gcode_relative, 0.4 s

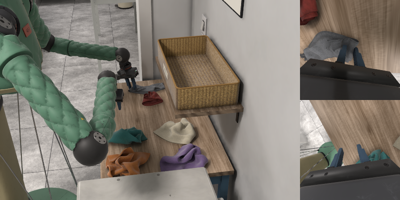R 481 10 901, 9 37 -93, 97 -25 -1, 43. L 596 375 797, 22 -12 -97, -85 46 -25, 22. Base. Camera 495 -1550 1871, 9 85 -52, 99 -12 -3

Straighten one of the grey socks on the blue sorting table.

T1 G91 G1 X-0.4 Y0.0 Z0.2
T2 G91 G1 X5.0 Y-2.8 Z-1.8 A-1.3 B-2.3 C0.0 S9.6
